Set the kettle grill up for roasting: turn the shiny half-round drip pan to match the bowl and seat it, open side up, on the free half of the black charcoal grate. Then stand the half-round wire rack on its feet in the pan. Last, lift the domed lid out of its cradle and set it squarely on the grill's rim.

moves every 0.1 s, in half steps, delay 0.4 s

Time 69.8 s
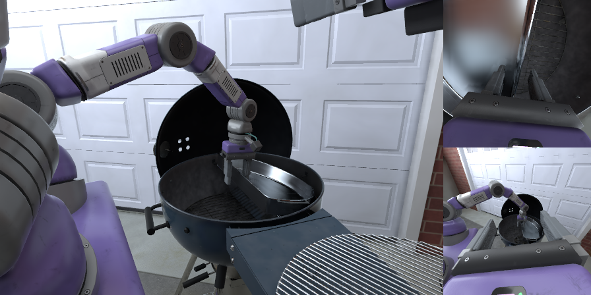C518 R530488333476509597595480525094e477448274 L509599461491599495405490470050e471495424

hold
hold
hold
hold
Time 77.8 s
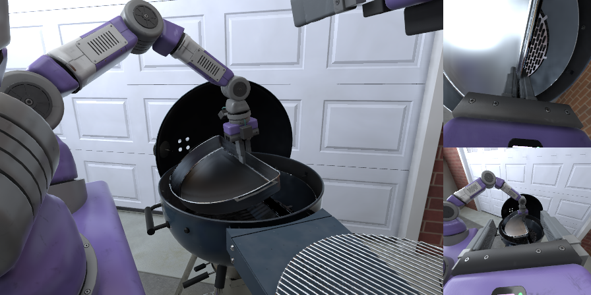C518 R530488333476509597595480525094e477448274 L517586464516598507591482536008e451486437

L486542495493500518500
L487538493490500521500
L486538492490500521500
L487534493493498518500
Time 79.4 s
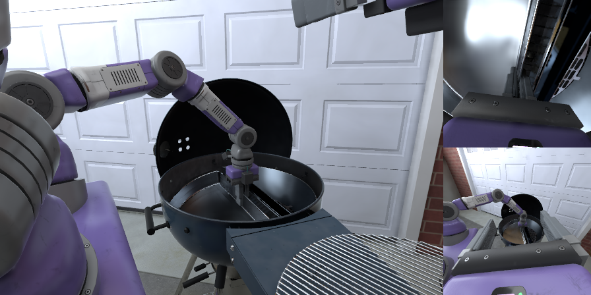C518 R530488333476509597595480525094e477448274 L514620462499600501593501537007e463514437

hold
L500494500499500504500
hold
hold
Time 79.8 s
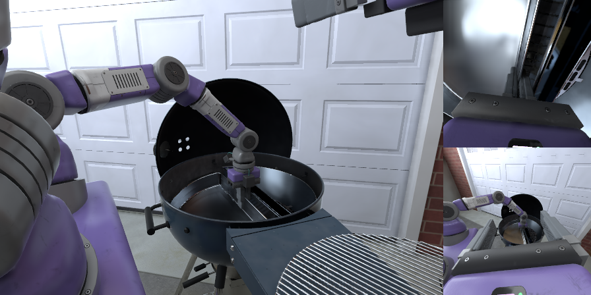C518 R530488333476509597595480525094e477448274 L515622463498600501593501537007e463516437

hold
L500494500499500504500
hold
hold
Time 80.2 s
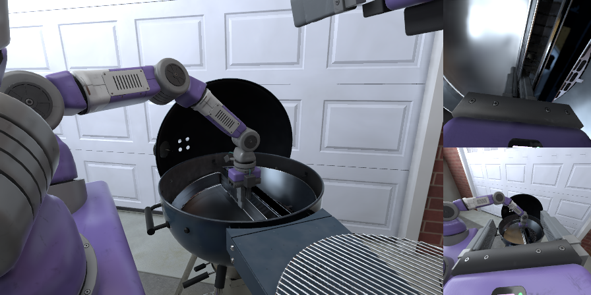C518 R530488333476509597595480525094e477448274 L515621463497600500593503537007e464516437

hold
L500494500500500503510
L500500500501500499500
hold
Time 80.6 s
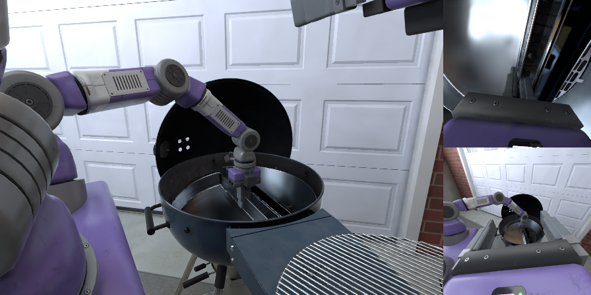C518 R530488333476509597595480525094e477448274 L515621463496600499593504537007e464517437

hold
hold
hold
hold
L489496497500500500500
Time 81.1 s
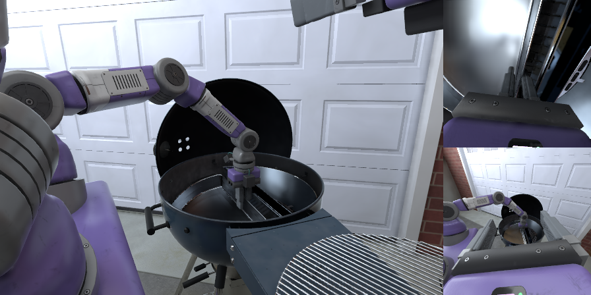C518 R530488333476509597595480525094e477448274 L516621463498600500593501537018e464516437

L480488497500500497500
L476478496
L479472496
L483470497499498504500
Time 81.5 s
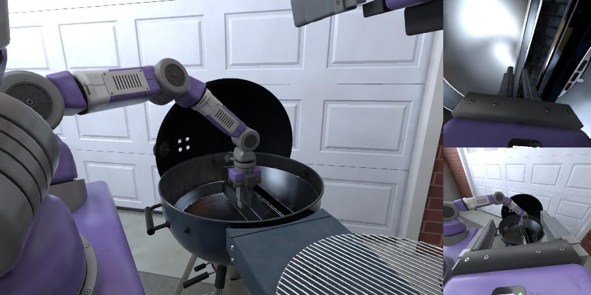C518 R530488333476509597595480525094e477448274 L516621463499600500593501536019e463516437

L487466499
L489456497
L491440497
L494416497
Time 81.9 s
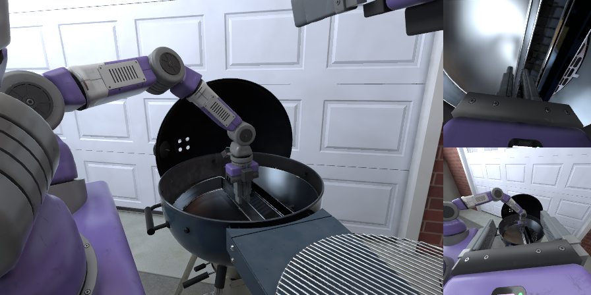C518 R530488333476509597595480525094e477448274 L514615462501600501593499537019e461508438

L494396497
L494390497
L493396496
L494418497
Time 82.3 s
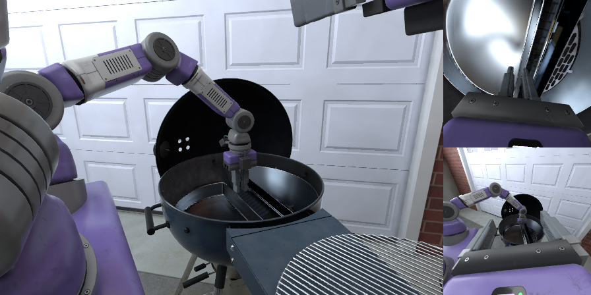C518 R530488333476509597595480525094e477448274 L512602462500600501593500537017e458498438

L497444500
L499470499
L500488500
L500498500
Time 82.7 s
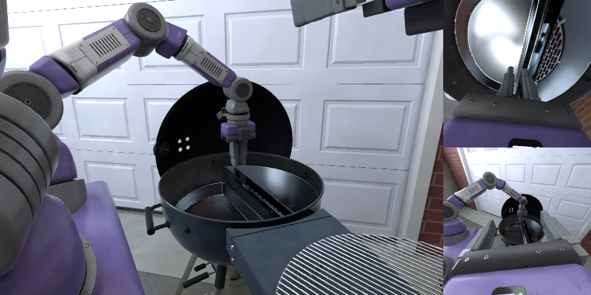C518 R530488333476509597595480525094e477448274 L511579462500600501593500537017e452484435

hold
hold
hold
hold
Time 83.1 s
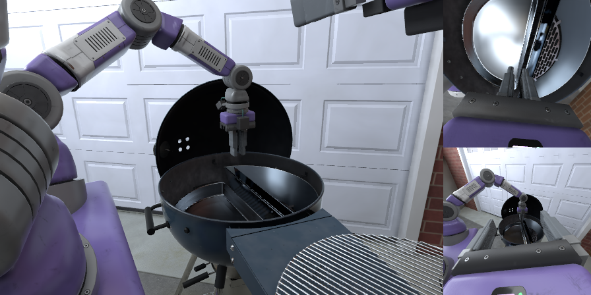C518 R530488333476509597595480525094e477448274 L511575461500600500593500537017e451482434

L503502503
hold
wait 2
L505500483499504496540
L512500459497508489540
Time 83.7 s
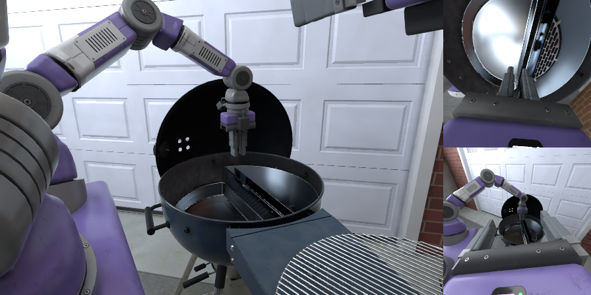C518 R530488333476509597595480525094e477448274 L511576462499600500593500537017e451482434

L520498430496514482540
L527498409493520476540
L531500394490526470540
L533502386488528466540
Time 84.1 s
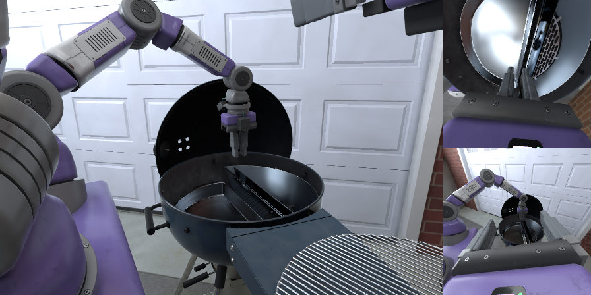C518 R530488333476509597595480525094e477448274 L513576458503600499594497534017e450480434

L533500386487530465537
L533500389485530463500
L530502398485530463500
L526502405487530462500
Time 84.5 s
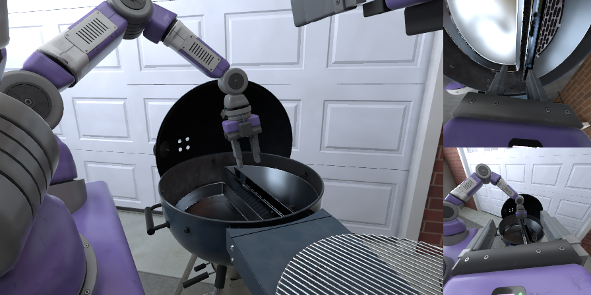C518 R530488333476509597595480525094e477448274 L519576435524597490596478518055e446475433

L524504412487530462500
L522504418487530465500
L520504425487530465500
L518504430487530462500
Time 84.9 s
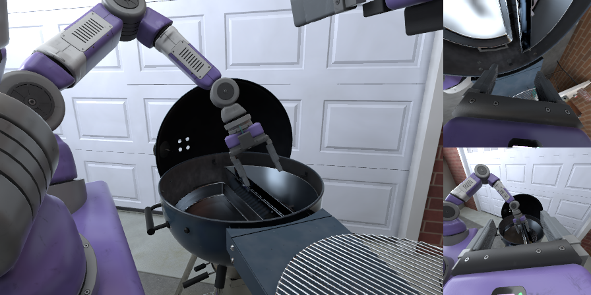C518 R530488333476509597595480525094e477448274 L526576412545585473588453500078e442478437

L515506436487530462500
L512506442488530463500
L511506449487530465500
L508506452487530465500
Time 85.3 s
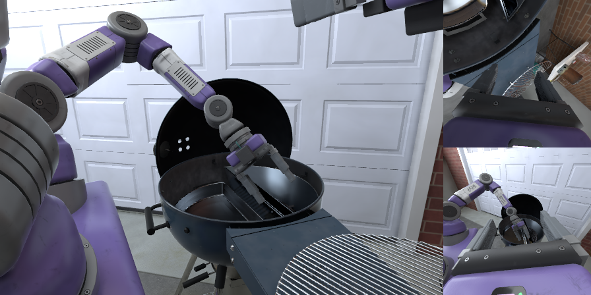C518 R530488333476509597595480525094e477448274 L530577395558567454570430486078e440495447

L507506453487530462500
L505506455487530462500
L505506458488526466500
L504504462491524472500
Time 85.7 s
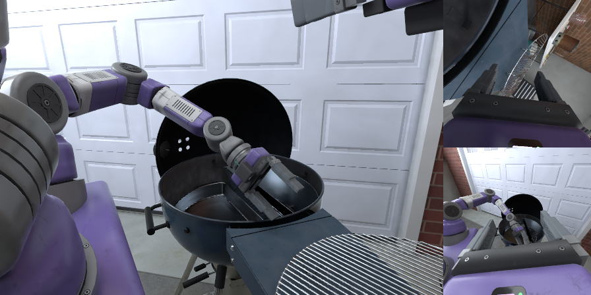C518 R530488333476509597595480525094e477448274 L532578383560546434545413480078e434527453

L502504472493518479500
L501504482494512486500
hold
L500500497
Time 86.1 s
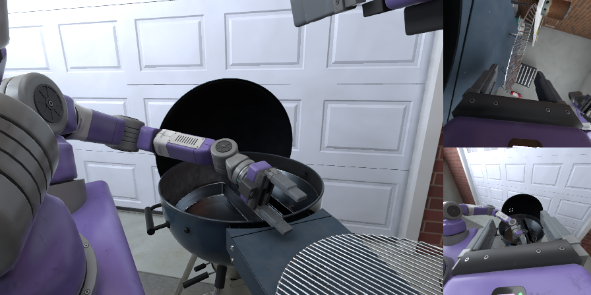C518 R530488333476509597595480525094e477448274 L534579374554525419517403482078e431557445

hold
hold
L505506486
L512512473
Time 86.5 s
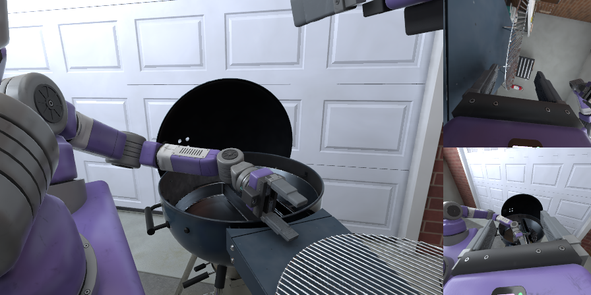C518 R530488333476509597595480525094e477448274 L534580372551519416510402483078e432562442

L517512469500498500500
L518510470
L518504470
L518502470
L518500470
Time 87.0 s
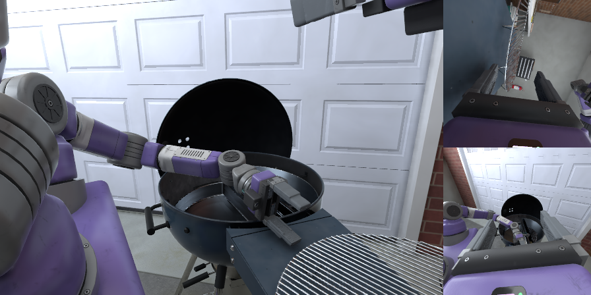C518 R530488333476509597595480525094e477448274 L536581368551519416510402483078e435563440

L517500472
L518502473
L518502473
L517502474
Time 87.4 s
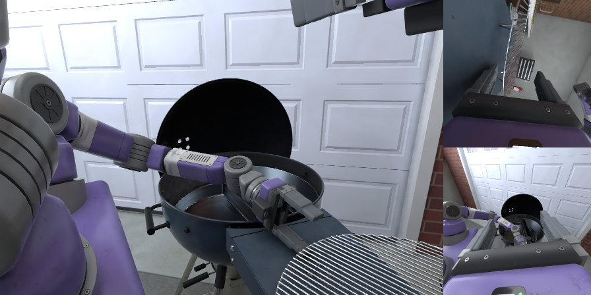C518 R530488333476509597595480525094e477448274 L540582361552519417510402484078e441563438

L512500476
L507500487
hold
hold
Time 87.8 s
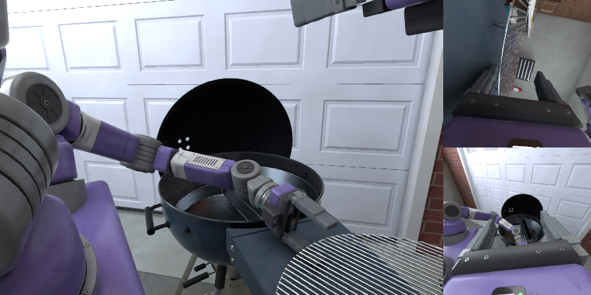C518 R530488333476509597595480525094e477448274 L543582355552519417510402483078e446563435

L500500500
L500500500500500500460
L500500500500500500460
L500500500500500500460
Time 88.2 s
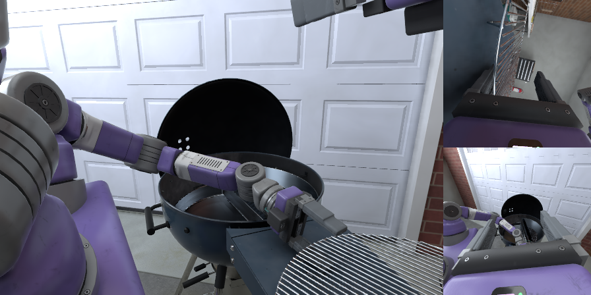C518 R530488333476509597595480525094e477448274 L545582353552519417510402483078e447563434

L500500500500500500460
L500498500500500500460
L500498500500500500460
L500498500500500500461
hold
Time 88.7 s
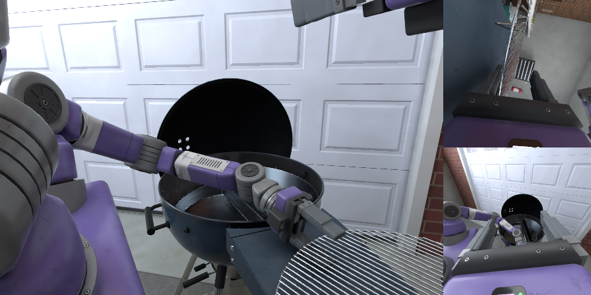C518 R530488333476509597595480525094e477448274 L545583353552519417510402483045e447563434

hold
hold
hold
L500502500
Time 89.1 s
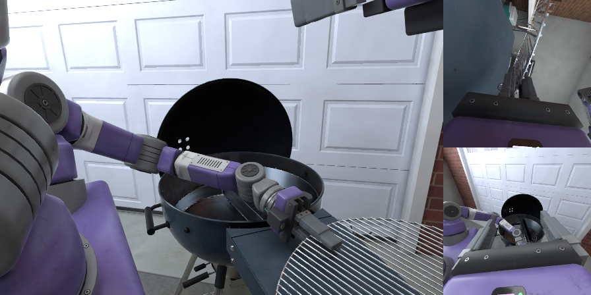C518 R530488333476509597595480525094e477448274 L545582353552519417510402483011e447563434

hold
hold
L500500500
L500498500
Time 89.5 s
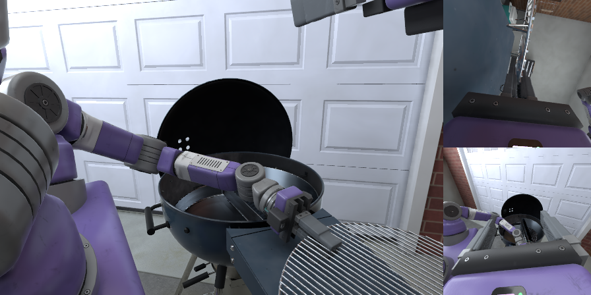C518 R530488333476509597595480525094e477448274 L545582353552519416510402484009e447563434

L499482501
L497462506
L496450507
L494446506
L496450504
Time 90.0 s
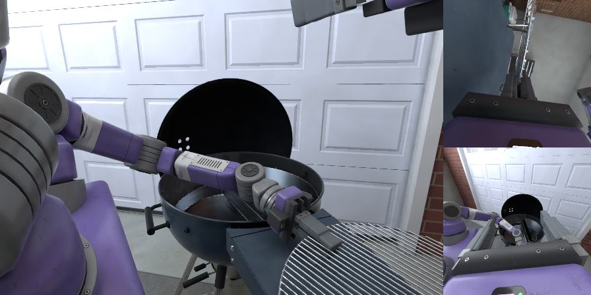C518 R530488333476509597595480525094e477448274 L545581353552519417510402484009e447562435

L497456503
L499474501
L500488500
L500494500
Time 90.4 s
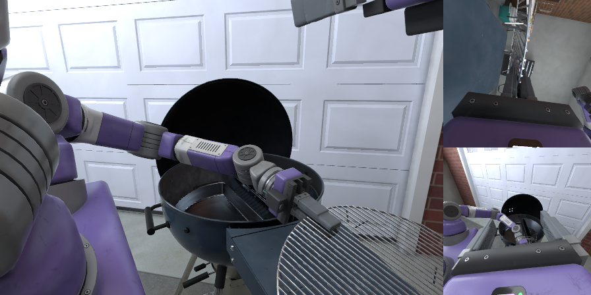C518 R530488333476509597595480525094e477448274 L544571354551521417511402482008e449552440

L500496500494500497500
L500496500
hold
hold
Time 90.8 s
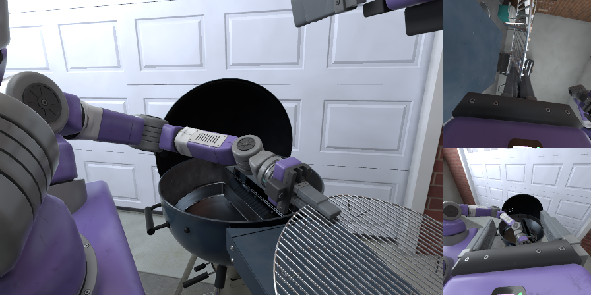C518 R530488333476509597595480525094e477448274 L544568354551521417511402482008e449550441

L499496499494500497500
L496492504494498497500
L487482513496494499500
L478472526499488499500
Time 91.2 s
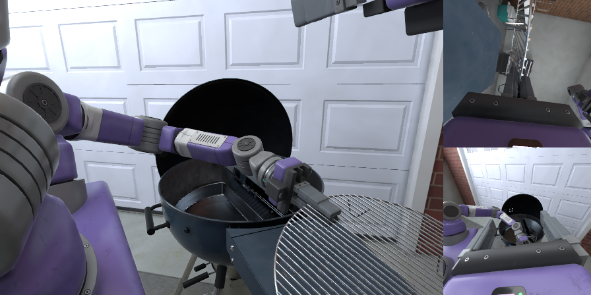C518 R530488333476509597595480525094e477448274 L544568355551520417511402483008e448551441

L467466537499482501500
L454468550499478501500
L446476561499476501500
L443484573499474501500
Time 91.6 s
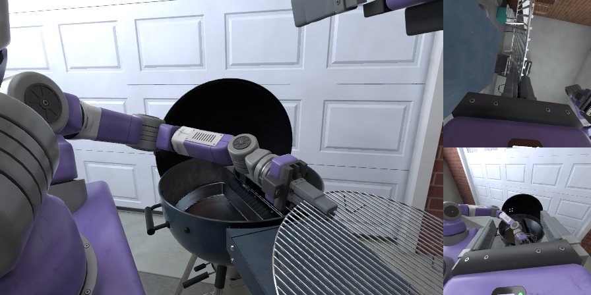C518 R530488333476509597595480525094e477448274 L541565358556520420511402484008e445547444

L442490580499472501500
L447492586499470501500
L456492591499470501500
L463492595499470501500
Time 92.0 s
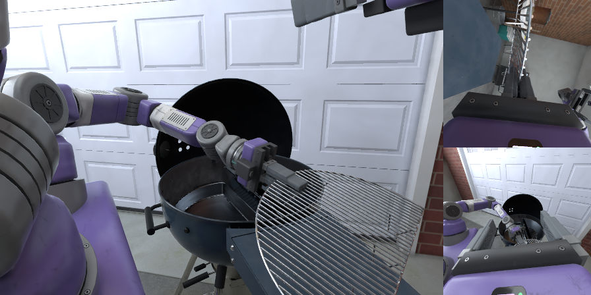C518 R530488333476509597595480525094e477448274 L530560371570522432517403486008e430529454

L467494599499470501500
L466494601499470501500e424464492
L466492601499470501500e425470488
L463492598499470501500e422482485
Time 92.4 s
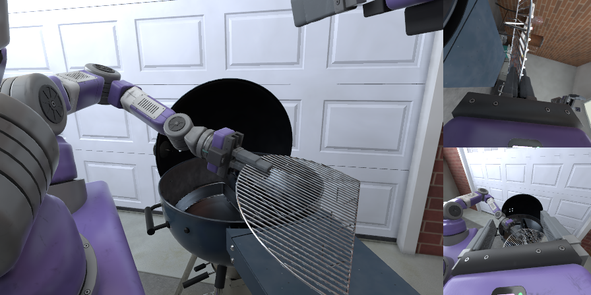C518 R530488333476509597595480525094e477448274 L519559391583526451524403490008e411516456

L460492598499470501500e426488481
L456494597497470500500e426490478
L453494594497470500500e429492475
L445494588499470501500e432490470
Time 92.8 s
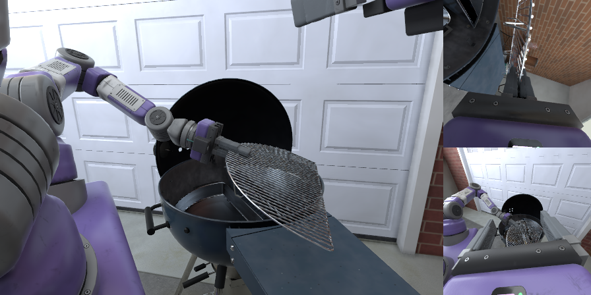C518 R530488333476509597595480525094e477448274 L511558414591529472529405496008e395506454

L435498581499470501500e430486465
L426502570499470501500e429488461
L419506558499470501500e430490457
L420508545499474501500e437492456
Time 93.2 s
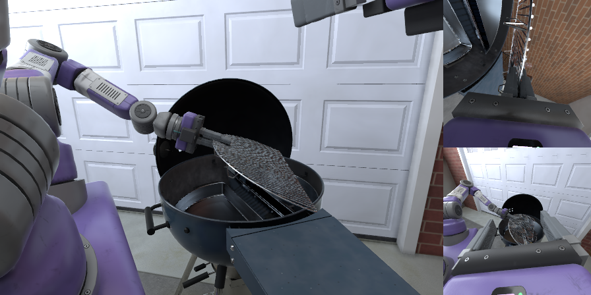C518 R530488333476509597595480525094e477449274 L500557435594533493533406504008e381501448

L428508531497478500500e443498458
L442506519497484500500e454504464
L461504512499490499500e464506474
L479502505500494497500e480510486
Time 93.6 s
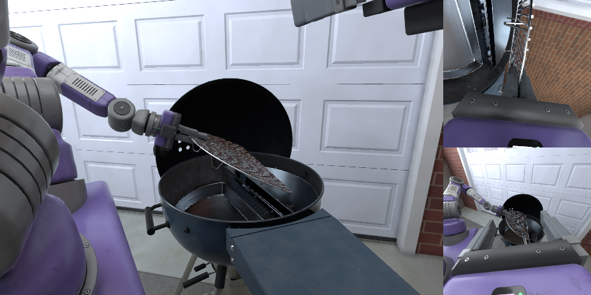C518 R530488333476509597595480525094e477448274 L485559447592536512535407512008e370496441

L493498502e489510494
Le491512497
L500498500501500496500e493512499
Le494512500
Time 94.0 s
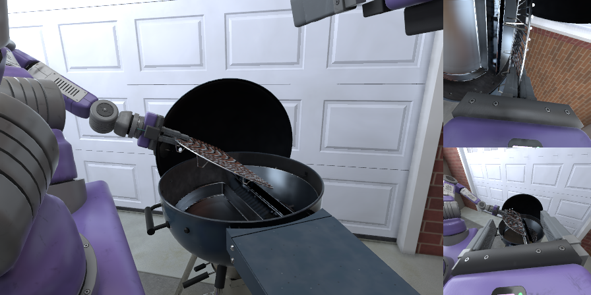C518 R530488333476509597595480525094e477448274 L473560451590538522535408517008e360494433

L501496499501500496500e494512500
Le493512499
L499498499501500496500e491512497
Le493510499
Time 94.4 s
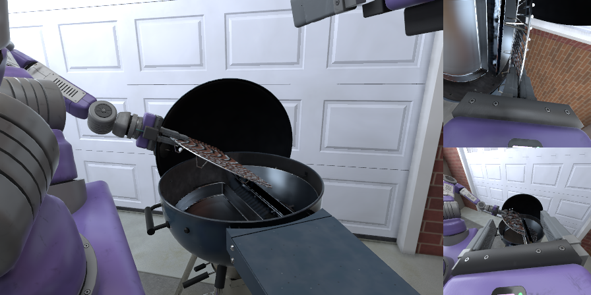C518 R530488333476509597595480525094e477448274 L473561451590538523535408517008e360494432

L504504501500500500500e507500507
L513516504497500509500e530484518
L520532505495502517500e557468528
L526544505490502524500e581460534
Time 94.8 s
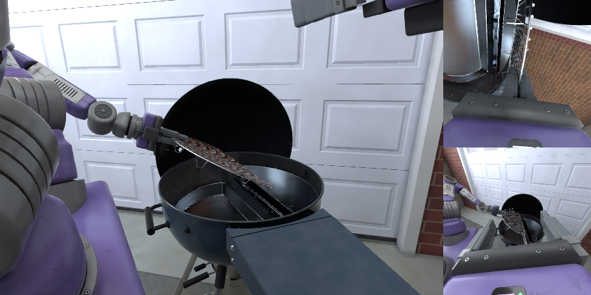C518 R530488333476509597595480525094e477448274 L473561451590538523534408517008e360494432

L527552507489502528500e594462533
L528556508489502528500e597472530
L523556505490502521500e577494527
L514554503494502511500e550520526
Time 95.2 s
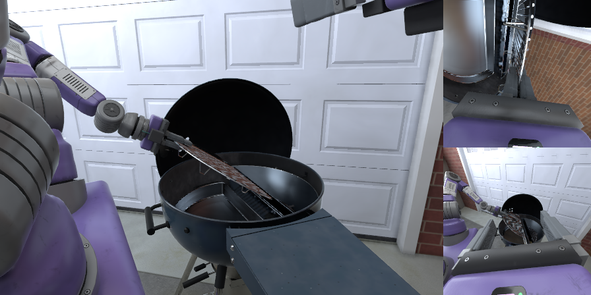C518 R530488333476509597595480525094e477448274 L477568452583552520548415521008e374485438

L508552500497502503500e523542528
L510550501499500499500e509552528
L511546503e506550525
L514538503e509544520
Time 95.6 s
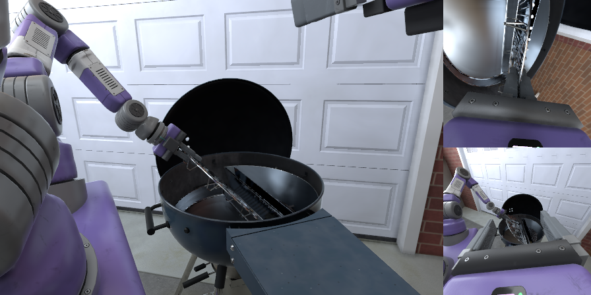C518 R530488333476509597595480525094e477448274 L481581454572568516563427526008e393482444

L516530504e510538515
L516526507e509534514
L513516504e504526510
L504506501e496514504
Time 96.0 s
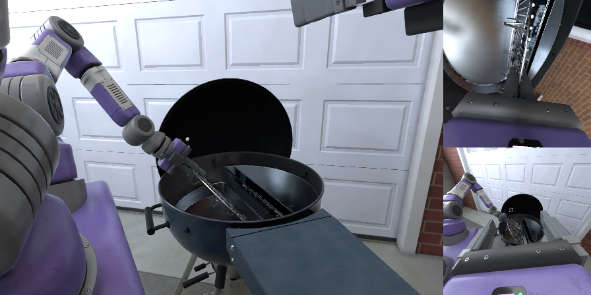C518 R530488333476509597595480525094e477448274 L484592455571568515564428526008e397492450

Le494506500
Le493504499
Le492504500
Le494504500
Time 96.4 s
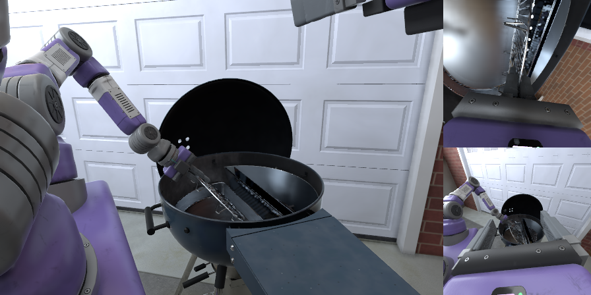C518 R530488333476509597595480525094e477448274 L486597456571568515564428526008e399497452

Le494504500
Le492506500
Le492506500
Le492506500
